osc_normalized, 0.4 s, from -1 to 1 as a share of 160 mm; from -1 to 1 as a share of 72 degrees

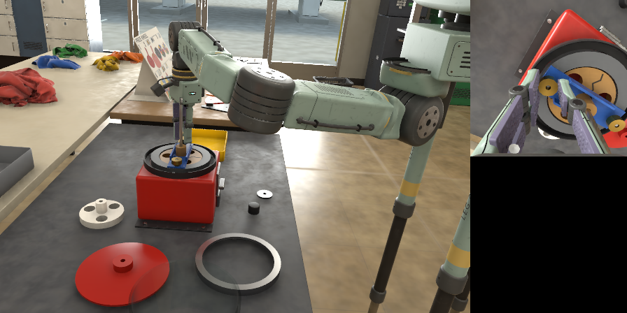R 712 -144 177, 0 0 -100, -54 84 0, 23. Base. Camera 568 794 554, 1 -91 -42, -100 -4 6

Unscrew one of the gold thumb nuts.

[-0.002, 0.000, -0.006, 0.000, 0.001, 0.298, 0.45, 0.000, 0.000, 0.000]
